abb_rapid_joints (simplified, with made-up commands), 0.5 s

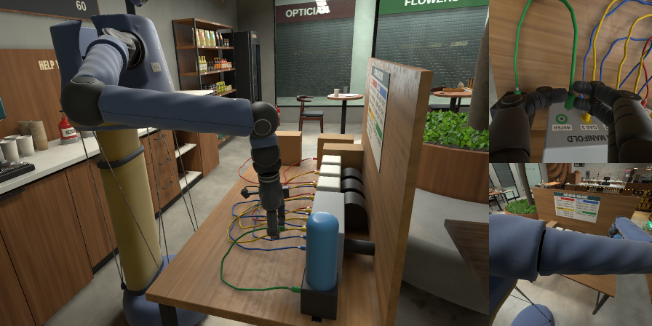R joints 52 68 -60 82 -76 -5 10, 726 -640 139, 9 16 -98, 3 99 16, 7, tips 0 -16 158, 15 13 160, -15 15 160. Torso joints 929. Base. Camera 767 -1423 637, -15 93 -34, 99 14 -5
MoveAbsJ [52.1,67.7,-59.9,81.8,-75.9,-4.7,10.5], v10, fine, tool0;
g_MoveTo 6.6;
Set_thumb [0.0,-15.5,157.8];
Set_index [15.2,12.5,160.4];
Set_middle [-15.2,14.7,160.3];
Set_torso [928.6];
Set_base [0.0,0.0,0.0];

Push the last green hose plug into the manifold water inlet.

MoveAbsJ [52.9,62.7,-60.7,73.5,-74.2,-6.4,8.9], v150, fine, tool0;
g_MoveTo 0.0;
Set_thumb [0.0,-6.5,153.3];
Set_index [15.2,3.6,155.9];
Set_middle [-15.2,5.3,155.6];
Set_base [-0.1,-0.1,0.0];
